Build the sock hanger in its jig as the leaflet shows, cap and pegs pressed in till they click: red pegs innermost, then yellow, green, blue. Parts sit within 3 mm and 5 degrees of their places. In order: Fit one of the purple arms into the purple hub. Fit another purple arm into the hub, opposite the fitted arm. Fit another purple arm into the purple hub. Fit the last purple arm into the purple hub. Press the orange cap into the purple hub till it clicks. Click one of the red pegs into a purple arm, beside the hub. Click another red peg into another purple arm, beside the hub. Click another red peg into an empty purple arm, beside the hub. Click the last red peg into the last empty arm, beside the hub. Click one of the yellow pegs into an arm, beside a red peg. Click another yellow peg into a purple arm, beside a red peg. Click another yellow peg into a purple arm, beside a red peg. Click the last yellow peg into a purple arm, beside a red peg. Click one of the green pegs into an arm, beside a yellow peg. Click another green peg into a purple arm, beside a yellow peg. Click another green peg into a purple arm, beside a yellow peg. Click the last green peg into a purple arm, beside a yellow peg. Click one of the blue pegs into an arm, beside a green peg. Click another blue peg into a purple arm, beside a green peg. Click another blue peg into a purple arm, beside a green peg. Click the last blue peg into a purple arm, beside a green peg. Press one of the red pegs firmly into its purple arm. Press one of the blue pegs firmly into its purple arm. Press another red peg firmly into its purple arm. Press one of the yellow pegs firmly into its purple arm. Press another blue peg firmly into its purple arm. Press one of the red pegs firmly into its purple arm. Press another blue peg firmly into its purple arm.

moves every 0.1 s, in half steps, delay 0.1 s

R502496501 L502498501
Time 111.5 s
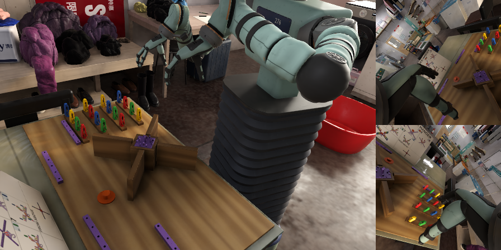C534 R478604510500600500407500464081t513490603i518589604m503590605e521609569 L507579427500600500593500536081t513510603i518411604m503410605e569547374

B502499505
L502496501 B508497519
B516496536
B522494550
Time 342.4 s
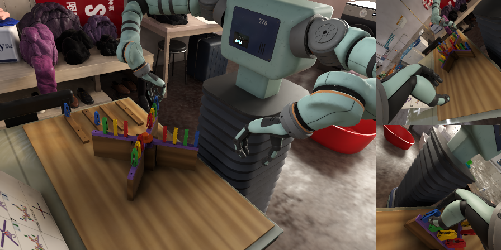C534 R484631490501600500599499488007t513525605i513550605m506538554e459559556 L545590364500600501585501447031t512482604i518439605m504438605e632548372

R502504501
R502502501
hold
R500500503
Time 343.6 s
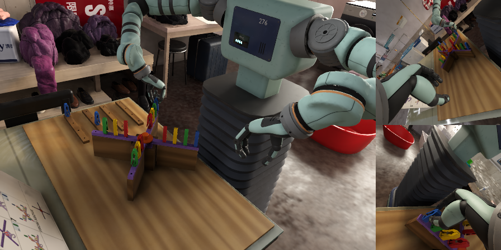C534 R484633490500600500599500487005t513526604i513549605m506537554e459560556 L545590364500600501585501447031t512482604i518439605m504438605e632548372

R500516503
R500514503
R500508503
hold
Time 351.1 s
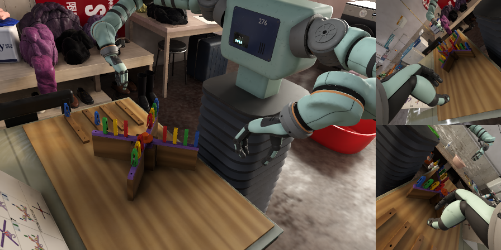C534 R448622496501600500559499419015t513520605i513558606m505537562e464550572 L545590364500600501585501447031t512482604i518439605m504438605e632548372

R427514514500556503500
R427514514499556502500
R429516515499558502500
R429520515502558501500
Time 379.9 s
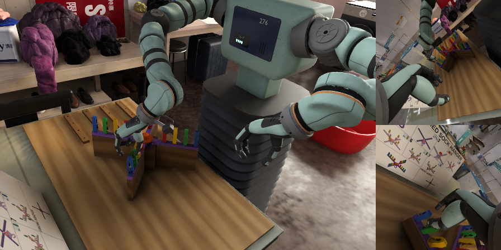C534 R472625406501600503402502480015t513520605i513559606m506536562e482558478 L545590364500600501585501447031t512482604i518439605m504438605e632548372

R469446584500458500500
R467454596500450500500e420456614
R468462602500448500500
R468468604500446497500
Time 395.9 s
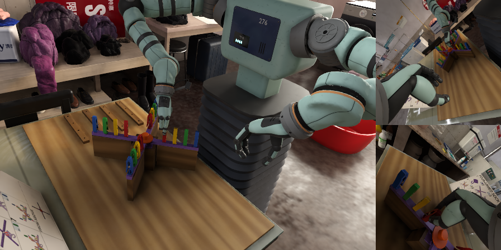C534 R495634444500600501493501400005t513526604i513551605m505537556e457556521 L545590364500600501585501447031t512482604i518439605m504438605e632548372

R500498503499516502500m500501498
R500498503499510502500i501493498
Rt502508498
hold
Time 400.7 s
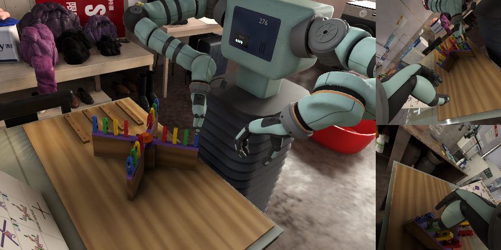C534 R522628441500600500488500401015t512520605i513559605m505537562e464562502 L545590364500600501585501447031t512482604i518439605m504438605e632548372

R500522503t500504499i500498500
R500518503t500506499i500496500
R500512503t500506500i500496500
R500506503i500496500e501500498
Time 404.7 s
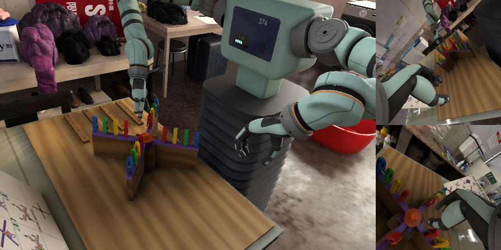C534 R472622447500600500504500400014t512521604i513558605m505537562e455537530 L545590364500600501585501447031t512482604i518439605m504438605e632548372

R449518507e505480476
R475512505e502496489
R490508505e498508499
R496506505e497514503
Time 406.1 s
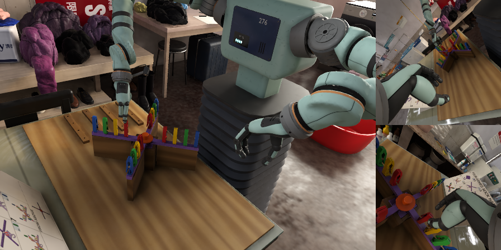C534 R462627448500600500507500400014t512521604i513558605m505537562e456534526 L545590364500600501585501447031t512482604i518439605m504438605e632548372

R500520503499502502500
R500524503t501503500i500498500
R500520503t501505500i500496500
R502512501t500505500i500496500
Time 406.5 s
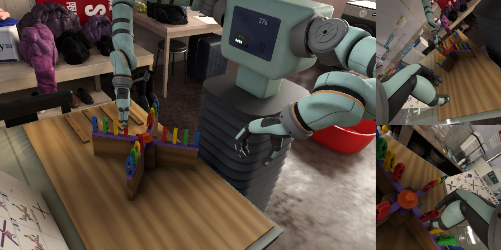C534 R462632448500600500506500400012t513522604i513557605m505537562e456540527 L545590364500600501585501447031t512482604i518439605m504438605e632548372

R503506503t500504500i500496500
R503502503t500504500i500496500
Rt500499500i500496500
Rt500502499i500498499
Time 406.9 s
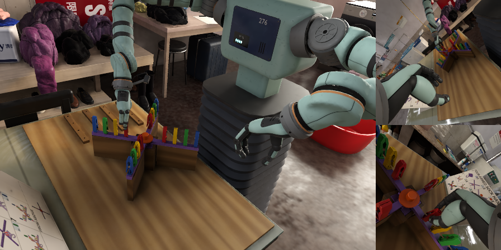C534 R462634448500600500506500400006t513526605i513553605m505537562e455542527 L545590364500600501585501447031t512482604i518439605m504438605e632548372

Rt501507498i501495498m500500499
Rt501512497i501491497m500500497
Rt501510497
R502498504500510500500t500508498i501492498m500500497
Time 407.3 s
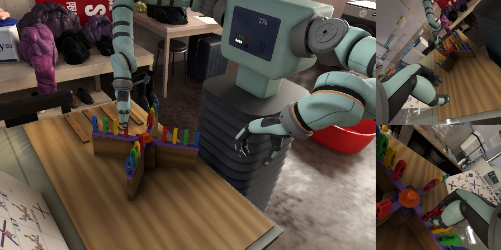C534 R462634448500600500506500400005t513527604i513552605m506537560e455542527 L545590364500600501585501447031t512482604i518439605m504438605e632548372

R502498504500520500500i501493498m500500497
R500498503500526500500t501507498
R500498503500530500500t502506498i501494498m500500497
R500498503498524499500
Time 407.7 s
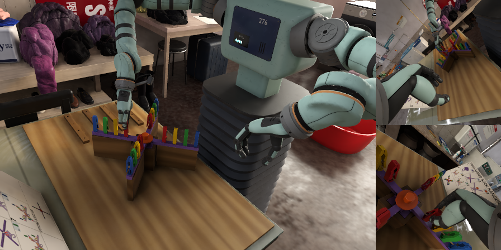C534 R462634448500600501491501400005t512527604i513552605m506537557e455548532 L545590364500600501585501447031t512482604i518439605m504438605e632548372

R499498502497516500500m500500498
R500498503499508502500i501495499m500500498
hold
hold
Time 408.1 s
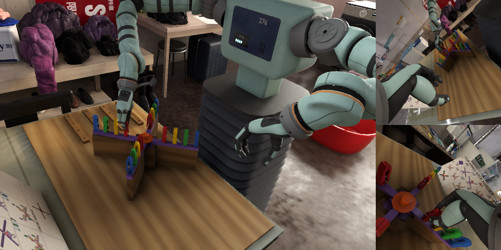C534 R462634449500600500480500402006t512527604i513552605m506537554e455553534 L545590364500600501585501447031t512482604i518439605m504438605e632548372

Rt501505499i500496499
Rt500501500i500499500
Rt500499500i500501500
Rt500499500i500501500
Rt500498500i500502500
Rt500498500i500503500
Rt500497500
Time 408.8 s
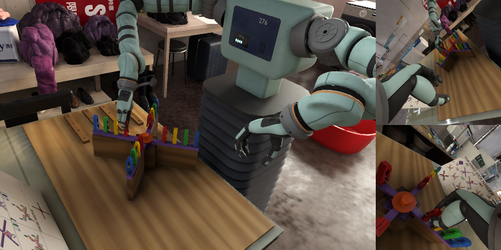C534 R462634449500600500480500402009t512524604i513555605m506537554e455553535 L545590364500600501585501447031t512482604i518439605m504438605e632548372

Ri500502500m500500503
Rt501497500i500502500m500500505
Rm500499506
Rm500500505
R502496501m500500504
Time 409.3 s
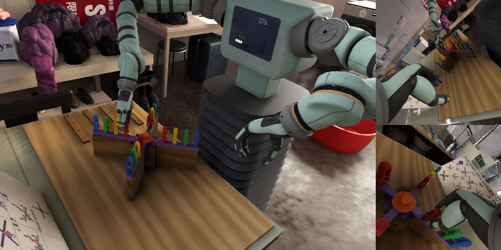C534 R462634449500600500480500402014t512521604i513558605m506537558e455553535 L545590364500600501585501447031t512482604i518439605m504438605e632548372

R502492501
R500480503i499500500
R498468499500498500500
R492460485501486498500
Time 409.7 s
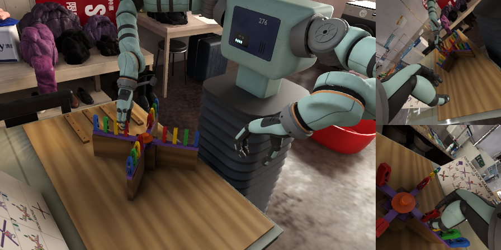C534 R462632449500600500480500402014t513521604i513558605m506537562e455551535 L545590364500600501585501447031t512482604i518439605m504438605e632548372

R484460476501474498500
R472472486500466500500e503446469
R462488504499464502500e501486496
R469498518499474502500e497522521
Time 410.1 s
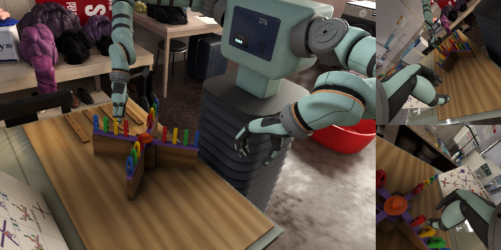C534 R458625445500600501498501400014t513521604i512558605m506537562e455541529 L545590364500600501585501447031t512482604i518439605m504438605e632548372

R484502528498488499500e498522527
R493506526e498514517
R498502514500498500500
hold
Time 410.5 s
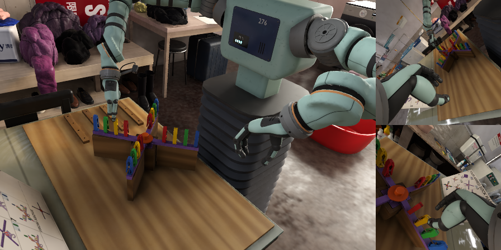C534 R453626449500600500510500400014t513521604i512558605m506537562e455543534 L545589364500600501585500447031t512482604i518439605m504438605e632548372

R503498503
hold
hold
hold
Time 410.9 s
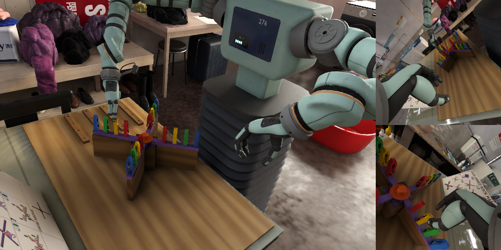C534 R453626450500600500510500401014t513521604i512558605m506537562e455544534 L545590364500600501585501447031t512482604i518439605m504438605e632548372

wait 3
R502496501
hold
hold
R500508503500506500500
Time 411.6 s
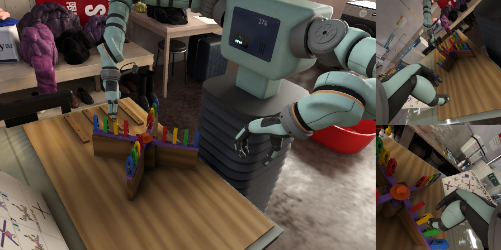C534 R453626450500600500510500401014t513521604i512558605m506537562e455544534 L545590364500600501585501447031t512482604i518439605m504438605e632548372

R500520503500510500500
R502524501
R500522503t500502500i500497500
R502518504t500504500i500495500
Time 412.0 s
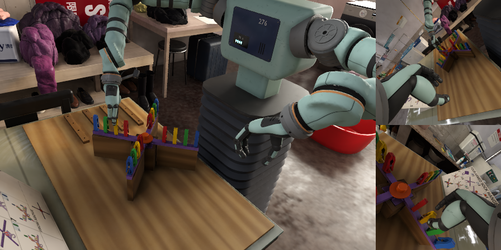C534 R453631450501600500506500400014t513521604i512558605m506537562e455545533 L545590364500600501585501447031t512482604i518439605m504438605e632548372

R503512503i500495500
R502506501t500504500i501495500
R500502503i501495500
Rt500501500i501495500
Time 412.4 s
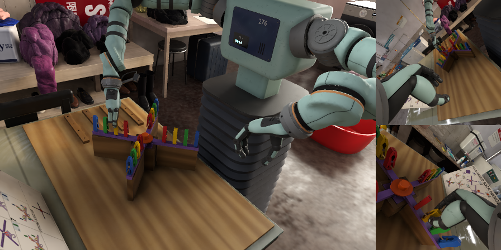C534 R453634450500600500506500400008t513524604i513553606m506537562e455547532 L545590364500600501585501447031t512482604i518439605m504438605e632548372

Rt500501500i500497499
Rt501506499i501494498m500500499
Rt501511497i501491496m500500497
R502498501499502502500t501510497
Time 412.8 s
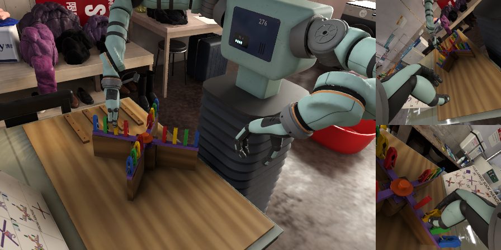C534 R453634450500600500506500400007t513525604i513551605m506537562e455547532 L545590364500600501585501447031t512482604i518439605m504438605e632548372

R502498501499512502500i501491497m500500497
R502498504500522500500i501492498m500500497
R505498504501528498500t501508498
R503498503500530500500t501507498i501492498m500500497
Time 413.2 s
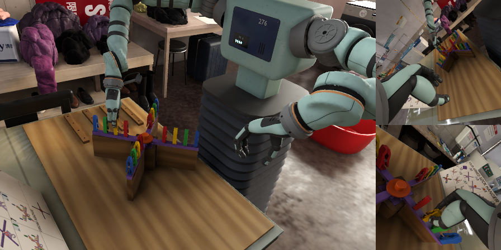C534 R453634450500600500495500400006t513526604i513551605m506537558e455544530 L545590364500600501585501447031t512482604i518439605m504438605e632548372

R500498503499526502500
R499498502500520500500i501493498m500500498
R499498502500510500500t502507499m500500498
hold
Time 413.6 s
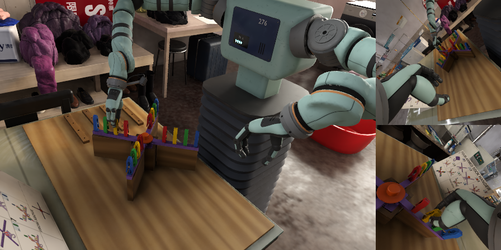C534 R453634450500600500477500403006t512525604i513551605m506537555e455550534 L545590364500600501585501447031t512482604i518439605m504438605e632548372

hold
hold
hold
R500498500500498500500i501494498
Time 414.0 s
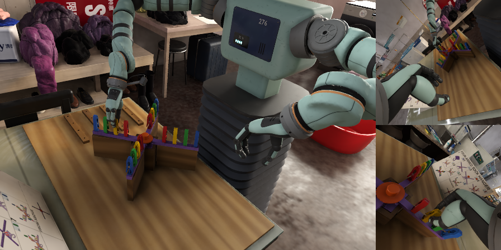C534 R453634450500600500477500403006t512525605i513550605m506537554e455550535 L545590364500600501585501447031t512482604i518439605m504438605e632548372

R500498497500494500500
R501498496498492499500e500488484
R503498497498494499500e500488487
R501498498500496500500
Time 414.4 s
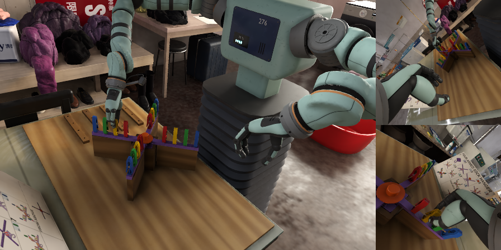C534 R453634449500600500482500402006t513525605i513551605m506537554e455549533 L545590364500600501585501447031t512482604i518439605m504438605e632548372

hold
hold
R500498503499498502500
hold
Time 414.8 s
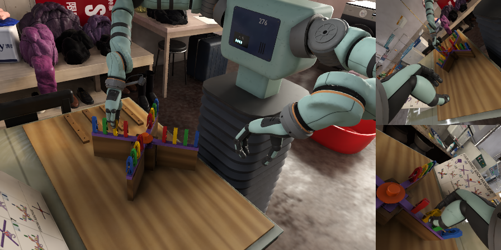C534 R453634448500600500483500401006t513525605i513551605m506537554e455548532 L545590364500600501585501447031t512482604i518439605m504438605e632548372

R500498500500498500500
Rt501505499i501495499
Rt500502500i500498500
Rt500499500i500501500
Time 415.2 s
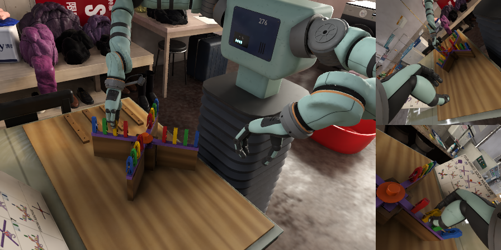C534 R453634448500600500484500401007t513525605i513551605m506537554e455547531 L545590364500600501585501447031t512482604i518439605m504438605e632548372

Rt500499500
Rt500498500i500502500
Rt500498500i500503500
Rt500495500i499506500m500500501
Rt500496500m500500503
Rt500499500m499500505
